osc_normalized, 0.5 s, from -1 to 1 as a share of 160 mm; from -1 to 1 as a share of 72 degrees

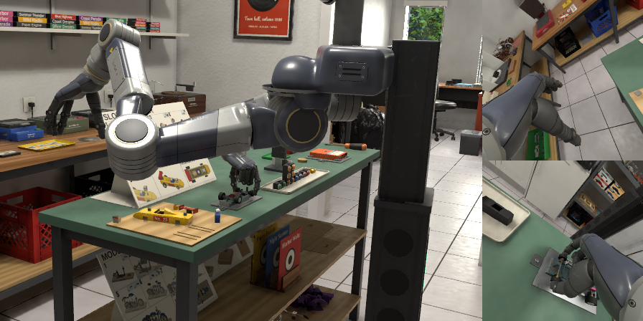R 384 -388 28, -5 -2 -100, -98 17 5, 34, tips 14 14 124, 16 80 125, 6 45 62, -11 43 56, -22 42 51. L 585 175 276, 0 0 -100, -100 0 0, 96, tips 15 12 123, 21 -106 124, 4 -106 125, -13 -107 122, -28 -104 102. Base. Camera -181 1237 499, 33 -92 -21, -94 -34 4

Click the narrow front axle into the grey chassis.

[-0.003, -0.015, -0.015, 0.017, -0.005, 0.000, 0.60, -0.004, -0.017, 0.006, -0.002, 0.010, 0.000, 0.000, 0.000, 0.000, 0.000, 0.000, 0.000, 0.000, 0.000, 0.000, -0.001, 0.002, 0.000, 0.000, 0.000, 0.000, -1.00, 0.000, 0.000, 0.000, 0.000, 0.000, 0.000, 0.000, 0.000, 0.000, 0.000, 0.000, 0.000, 0.000, 0.000, 0.000, 0.000, 0.000, 0.000]
